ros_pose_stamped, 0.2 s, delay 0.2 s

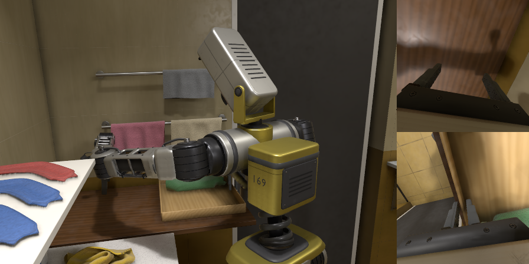R 371 -196 33, 0 0 -100, 42 91 0, 18. L 623 301 88, 18 6 -98, 91 -39 14, 97. Base. Camera -545 582 571, 82 -53 -23, -55 -83 -3
right_pose: {position: {x: 0.3707, y: -0.1955, z: 0.0327}, orientation: {x: -0.213, y: -0.977, z: -0.001, w: 0.001}}
right_gripper: {position: 0.0177}
left_pose: {position: {x: 0.6227, y: 0.3011, z: 0.0881}, orientation: {x: 0.829, y: 0.552, z: 0.089, w: 0.025}}
left_gripper: {position: 0.0972}
base: {forward: 0.0000, left: 0.0000, turn_left: 0.000}

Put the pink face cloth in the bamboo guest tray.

right_pose: {position: {x: 0.3707, y: -0.1956, z: 0.0395}, orientation: {x: -0.213, y: -0.977, z: -0.001, w: 0.001}}
right_gripper: {position: 0.0237}
left_pose: {position: {x: 0.6226, y: 0.3008, z: 0.0883}, orientation: {x: 0.829, y: 0.552, z: 0.089, w: 0.025}}
base: {forward: -0.0001, left: 0.0001, turn_left: 0.001}
